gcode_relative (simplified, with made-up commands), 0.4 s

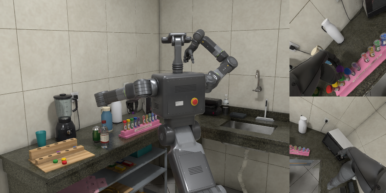R 392 -330 539, 0 0 -100, 100 0 0, 96, tips 15 -12 123, 21 106 124, 4 106 125, -13 107 122, -28 104 102. L 468 106 170, 0 1 -100, -97 -23 0, 19, tips 14 -29 124, 23 -64 125, 6 -63 124, -10 -43 56, -22 -42 51. Base. Camera -1383 804 681, 90 -39 -19, -40 -92 -1

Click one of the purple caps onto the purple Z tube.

T1 G91 G1 X0.3 Y-0.4 Z-0.2
T2 G91 G1 X12.2 Y-38.0 Z-9.8 A-0.2 B0.4 C-6.0 S4.0
T2 M100 (thumb) 0.0 1.3 0.4
